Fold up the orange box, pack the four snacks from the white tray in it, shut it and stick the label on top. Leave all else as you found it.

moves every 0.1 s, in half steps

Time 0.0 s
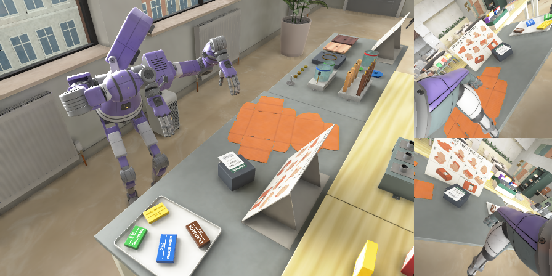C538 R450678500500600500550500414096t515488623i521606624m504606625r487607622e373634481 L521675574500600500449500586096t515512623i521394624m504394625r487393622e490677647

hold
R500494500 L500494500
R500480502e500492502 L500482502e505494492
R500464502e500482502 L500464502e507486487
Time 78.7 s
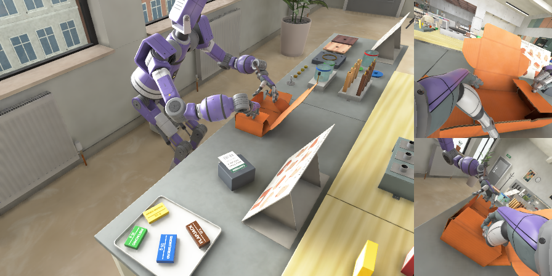C538 R549704546512598515554481582000t519569608i522586624m506560619r490542556e462674524 L575708603461561432413500550096t515517620i523394624m506393625r490460566e526696704

hold
Lt496498501
hold
Rt500500499
hold
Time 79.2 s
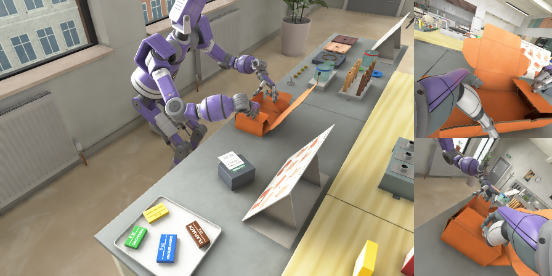C538 R549704546512598515554481582000t519569608i522586624m506560619r490543555e462674524 L575708603461561432413500549096t514517620i523394624m506393625r490460566e526696704

hold
Rt500500501
hold
hold
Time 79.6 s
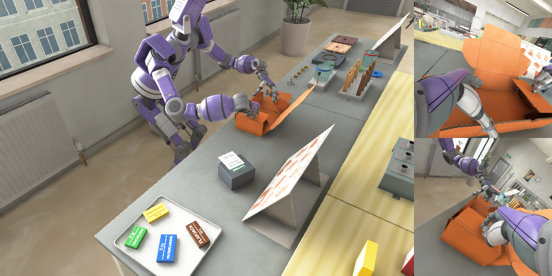C538 R549704546512598515554481582000t519569608i522586624m506560619r490543555e462674524 L575708603461561432413500549096t514517620i523394624m506393625r490460566e526696704

Rt500500499 Lt498499500
hold
hold
Rt500500501
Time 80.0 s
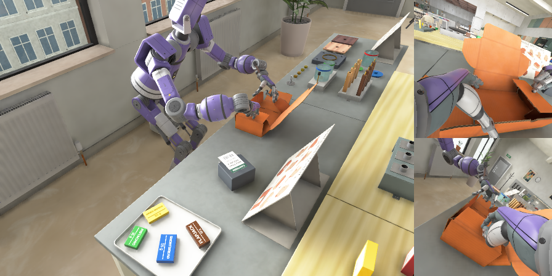C538 R549704546512598515554481582000t519569608i522586624m506560619r490543555e462674524 L575708603461562432413500549096t514517620i523394624m506393625r490460566e526696704

R487560489 L500504498
R489558489487498513500 L498502500
R489552489487498511500t500500499 L494502503
R489544491489500509500 L487500507t498500500
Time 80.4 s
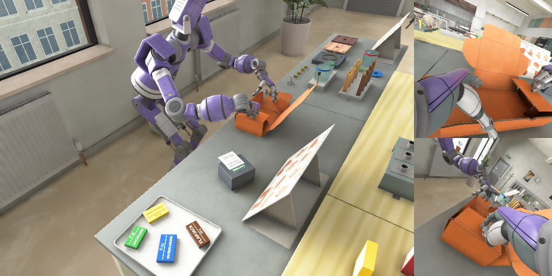C538 R549704546512598516554480582000t519569609i522585625m506560619r490543555e462674524 L574708604461562432413500550096t513516620i523394624m506393625r490460566e526696705

R491538491489500509500 L483490509t501498502
R493532491489500507500t500500501 L485478507t502497503
R493528491492498505500t500500501 L490466503500502500500
R493526491t500504500i499470495m500495499 L494456497502506496500t502498501
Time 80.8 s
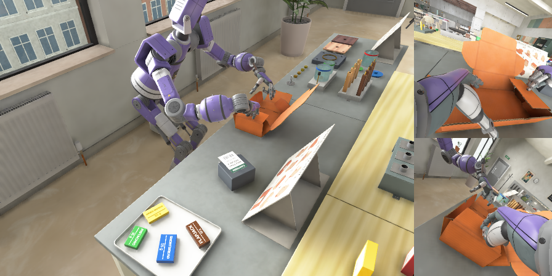C538 R549704546513598516554479581000t519568608i523582625m506557619r490543555e461675523 L571704606461562432413500550096t514513622i523394624m506393625r490460566e525694708

Rt500505498i499471494 L497458488503512492500
Rt500505498i498472494m500495499 L502472478503520488500
R495532493491500507500t500504499i498477495r500501499 L505488468505526484500
Rt499498503i499482497m500500501r500501498 L505494464506528480500
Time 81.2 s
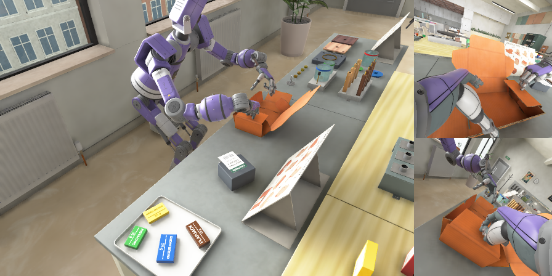C538 R549703546513598516554479582000t519570610i523573624m505554619r490543555e462674523 L571697602457567439421506561096t515512623i523394624m506393625r490460566e531691704

Rt498493506i499486498m500503502 L505498464506528480500
Rt497487508i499489499m500506503r500501498 L505498462506530478500
Rt497481511i500493500m501509504 L505498462506530480500
Rt497480510i500496501m501510504r500501500 L505498462506530480500
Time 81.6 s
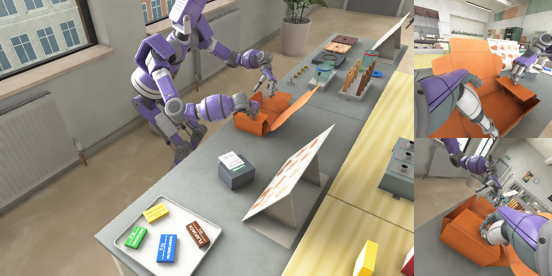C538 R549703546513598516554480582000t518561617i524575625m505558622r490544553e462674523 L572696595456576452438514578096t515512623i523394624m506393625r490460566e538689694

Rm501508503r500499503 L505500464506528480500
Rt498496502i499490499m500503502r500498505 L505504466506530478500
Rt500511493i498480496m500495498r500498505 L503510470506530480500
Rt503524482i497472492m499487494r500499502 L502516476506528480500
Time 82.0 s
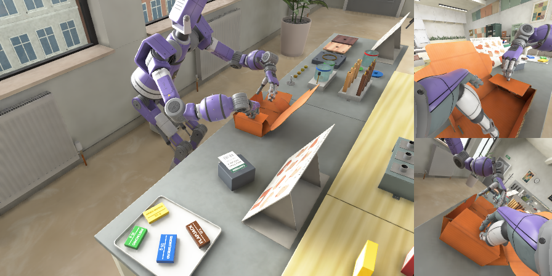C538 R549703546513598515554480582000t518557619i524577626m506560622r490542558e462674523 L572697589459584465460518590096t515512623i523394624m506393625r490460566e543686684

Rt503525481i497471492r500501499 L500524478506528480500
Rt502515488 L500528480506530480500
Rt501508494i498475493m500497499r500501498 L500528480506530478500
L500530482508528479500
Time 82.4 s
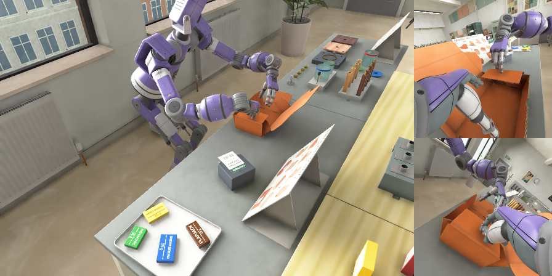C538 R549703546513598516554479582000t519571610i523574625m505550617r490543557e462674523 L572702585466591477483519597096t515512623i523394624m506393625r490460566e545684677

Rt501508494 L498532482508528481500
L497530484506530480500
Rt501506495i498476494m501500500r500501499 L499530488506530480500
Rt500501500i498480496m501503502r500501498 L499532490506530478500
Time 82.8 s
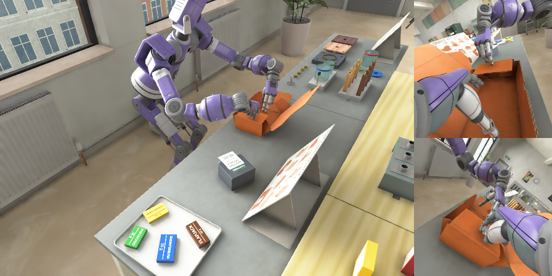C538 R549703546513598516554479582000t519571611i524574625m505550618r490543556e462674523 L572709583476596488508514599096t515512623i523394624m506393625r490460566e547682670

Rt499494504i499484497m501506503 L499532492506530478500
Rt497488508i499488499m500509505r499501498 L498532496506528480500
Rt496481510i500492500m500511505r499501498 L498532496506528480500
Rt496478510i500495500m500512504r500501500 L496532496508528481500
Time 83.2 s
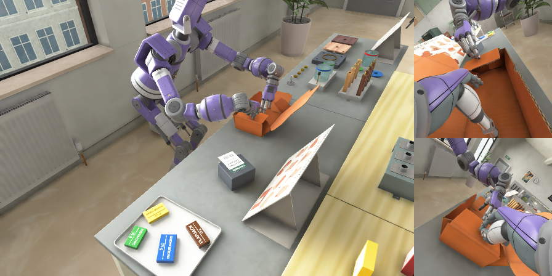C538 R549703546513598516554479582000t518562617i524575625m506556622r489544554e462674523 L572716582490599495531508595096t515512623i523394624m506393625r490460566e547681666

Rr500499502 L498532496506524482500
Rt498490504r500498504 L500530496503518488500
Rt499505498i499483497m500499500r500498505 L500528498503512494500
Rt502519489i498475494m500491497 L500524498502506496500
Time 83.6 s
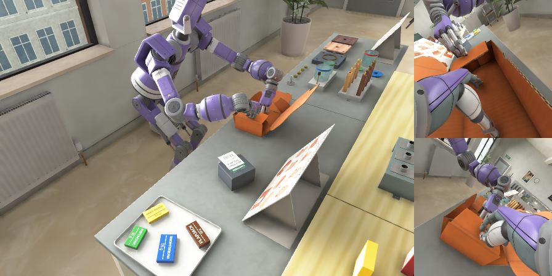C538 R549703546513598515554480582000t518556619i524578626m506560622r490542557e462674523 L571722582499600499545501589096t515512623i523394624m506393625r490460566e547681663

Rt503527481i497470492m500487494r500500501 L500520498
Rt503522484r500501498 L502516498
Rt501512490m500494497 L502518498
Rt501511491r500501498
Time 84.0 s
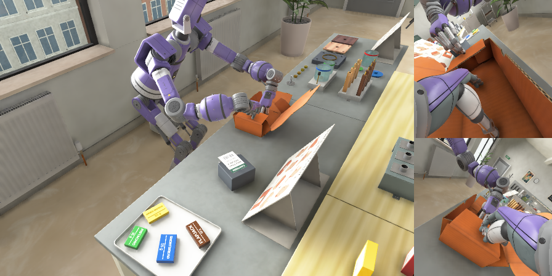C538 R549703546513598516554480582000t519569612i524573625m506551618r490543557e462674523 L572723582500600498546502589096t515512623i523394624m507394625r490460566e546682663

L500516500m499500501
Rr500500499
Lm498500501
Rt500508494i498477494m500498500r500501498
Rt499502499i498481496m500502502r500501498
Rt498495503i499485498m500505503r500501498 Lt500499500
Rt498489506i499489499m500508503r500501498
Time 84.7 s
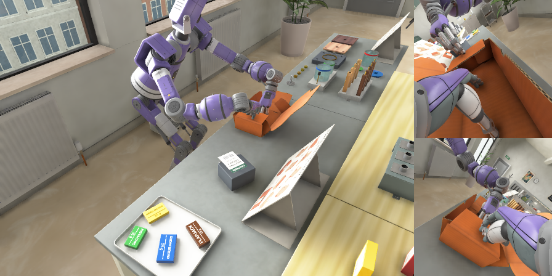C538 R549703546513598516554479581000t519568613i523574625m506553620r490544554e462674523 L571723582500600498546502589096t515513623i523394624m507394625r490460566e546682663

Rt497482509i500493500m500511504r500501498
Rt497480510i500495500m500511504r500501500 Lt501499501m498499502
Rt497486506r500499503
Rt498493503i500490499m500505503r500498505 Lt500498501
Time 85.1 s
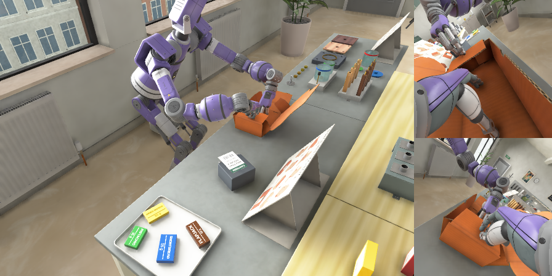C538 R549703546513598515554480582000t518557619i523577626m506559622r490544554e462674523 L571723582500600497546503589096t515513623i523394624m507394625r490460566e546682663

Rt498497501i500488498m500502501
R496528496491500507500t498487504i500490499m501506503r500499505 Lm498498501
R496522496491500509500t497472505i500494499m501511503r500498506
R498514498489500511500t498469505i500496500m501514503r500498507 Lt500499500
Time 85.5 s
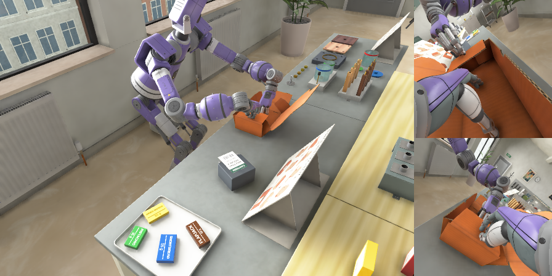C538 R549702546512598514555482582001t517553620i524575625m506562623r490541561e462674523 L571723582500600497546503589096t515512623i523394624m507394626r490460566e546682663

R500506498487502513500t497464505m500512502r500499505e510482497 Lm498498500
R502500498487502511500t498466503
R502490498489502509500t499485501m500502501
R500478498491502509500t500499500
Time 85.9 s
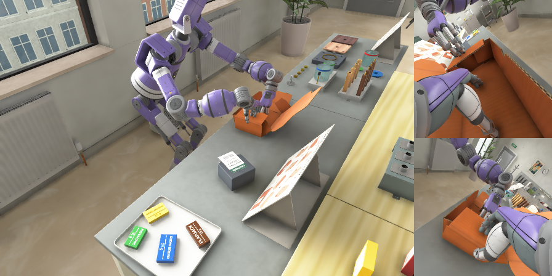C538 R549701545506600507556490582041t515517624i524573625m506574625r490540566e464670522 L571723582499600497546503589096t515512623i523394624m507394625r490460566e546682663

R501466494491502507500t500505500m500499500 Lm497497500
R499458490493500505500
R497450486494500503500t500502500
R501450484492500497500 Lm497498501
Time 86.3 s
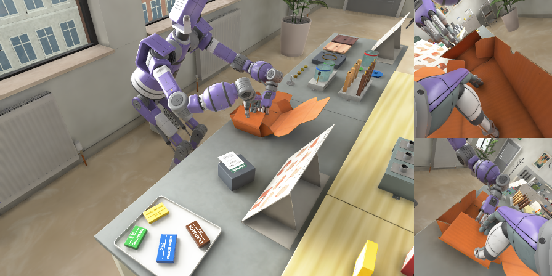C538 R548692543501600501557498582038t515520624i524573626m506573625r490540566e466665521 L572724582500600498546502589096t515512623i523394624m506393625r490460566e546682663

R509448485491500493500 Lt500499500
R519448488489500487500 Lm498499501
R523456490487500485500 Lt500499499m498499501
R519468492489500487500 Lt500497500
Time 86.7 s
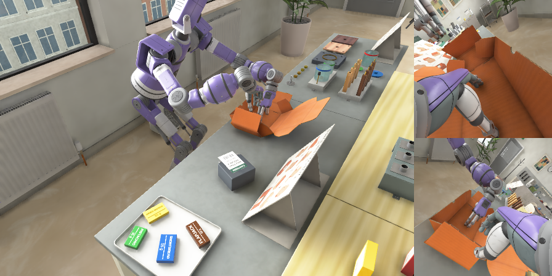C538 R551681540510599493557500582038t515520624i524573626m506573625r490540566e468660521 L572723582500600497546502589096t515512622i523394624m506393625r490460566e546682663

R513478493495500492500 Lt500496500
R508490497498500496500
Lt500497501
Lm498500501
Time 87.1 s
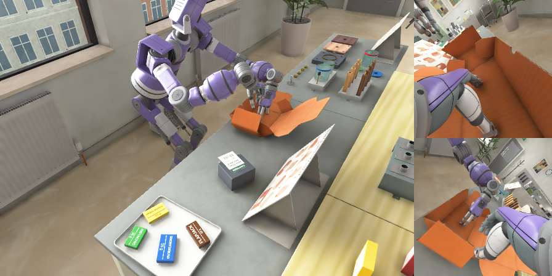C538 R553677540514599490557500582038t515520624i524573626m506573625r490540566e469659521 L572723582500600498546502589096t515510622i523394624m506393625r490460566e546682663

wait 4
R502504496
Lm499501502
hold
hold
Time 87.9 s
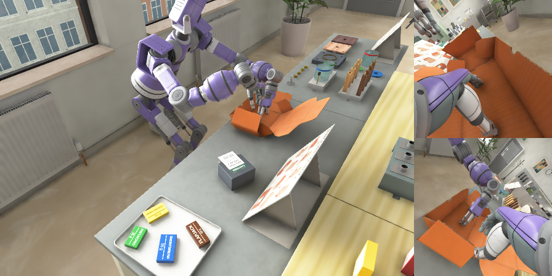C538 R553678539514599490557500582038t515520624i524573626m506573625r490540566e469659521 L572723582500600497546503589096t515509623i523394624m506393626r490460566e546682663

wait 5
Lm499501500
hold
hold
Lt501499500
hold
hold
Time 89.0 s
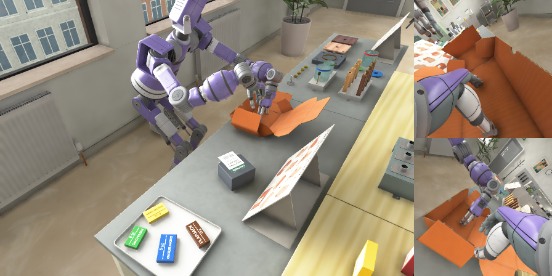C538 R553678539514599490557500582038t515520624i524573626m506573625r490540566e469659521 L572723582500600497546502589096t516509622i523394624m506393625r490460566e546682663

hold
hold
Lm498501502
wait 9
Lm498501501
R500502500
R501506512
R502514524502500504500
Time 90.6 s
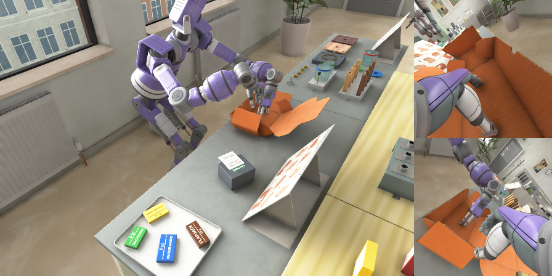C538 R553678541514599490557500582038t515520624i524573626m506573625r490540566e469659521 L572723582500600497546503589096t516509622i523394624m506394625r490460566e546682663

R502528540503500506500
R499540552505500508500e503516506
R496550542505500507500
R492554521
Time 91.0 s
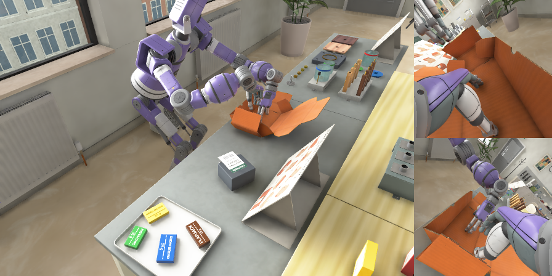C538 R552687551509599493557500582038t515520624i524573626m506573625r490540566e469663522 L572723582500600497546503589096t516509622i523394624m506394625r490460566e546682663

R484556499 Lm499501500
R478552478
R471542459 Lt500499500
R464532449
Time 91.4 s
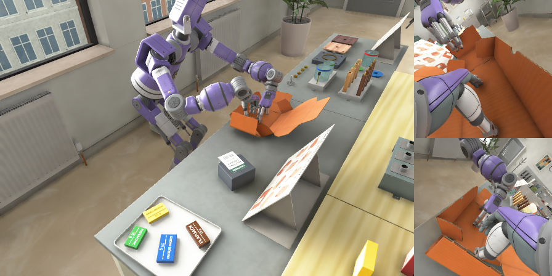C538 R547697545509599494557500582038t515520624i524573626m506573625r490540566e462668521 L572723582500600498546502589096t516509622i523394624m506393624r490460566e546682663

R463532445
R463538445502500502500 Lm499502502
R466544449
R468548451
